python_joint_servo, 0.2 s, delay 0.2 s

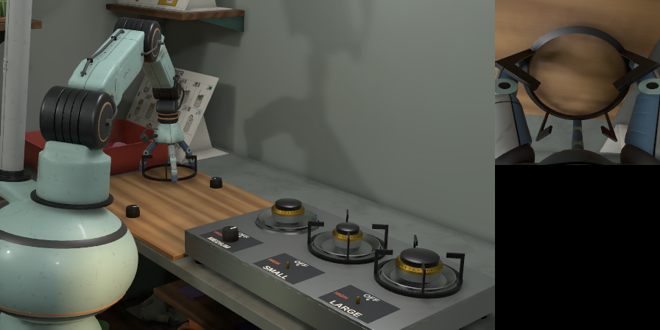R joints -42 61 59 -7 54 -21, 461 445 32, 0 -1 -100, 39 92 -1, 142, tips 0 -88 143, 75 43 143, -75 43 144. Torso joints 276. Base. Camera -638 -1339 673, 59 75 -29, 79 -61 1
arm.servo_j([-0.740, 1.062, 1.036, -0.120, 0.951, -0.361])
arm.gripper.move(0.142)
arm.move_thumb(0.000, -0.088, 0.143)
arm.move_index(0.075, 0.043, 0.143)
arm.move_middle(-0.075, 0.043, 0.144)
torso.move(0.276)
base.move(0.000, 0.000, 0.000)

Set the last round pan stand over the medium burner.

arm.servo_j([-0.740, 1.050, 1.040, -0.119, 0.959, -0.361])
arm.move_thumb(0.000, -0.069, 0.149)
arm.move_index(0.050, 0.027, 0.151)
arm.move_middle(-0.050, 0.028, 0.152)
